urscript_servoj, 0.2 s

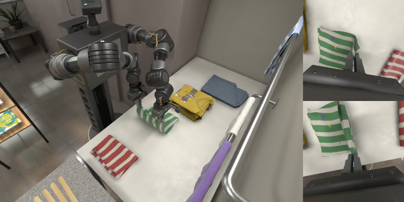R joints 119 1 -114 126 -60 3 36, 400 -49 938, 16 -1 -99, -7 -100 0, 5. L joints 108 -16 -118 62 -69 31 -15, 562 -60 937, 0 0 -100, -7 -100 0, 6. Torso joints 688. Base. Camera 821 -550 1649, -39 58 -72, 81 59 4
servoj([2.0777, 0.0106, -1.9866, 2.2042, -1.0510, 0.0588, 0.6345]) # right
rq_move(244) # right
servoj([1.8837, -0.2741, -2.0558, 1.0746, -1.1990, 0.5333, -0.2644]) # left
rq_move(241) # left
set_torso([0.688])
set_base([0.000, 0.000, 0.0000])

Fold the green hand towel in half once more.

servoj([2.0733, -0.0336, -1.9727, 2.1522, -1.0559, 0.0812, 0.6346]) # right
rq_move(255) # right
servoj([1.8868, -0.2194, -2.0452, 1.1339, -1.1969, 0.5080, -0.2645]) # left
rq_move(240) # left
set_base([0.000, 0.000, 0.0003])
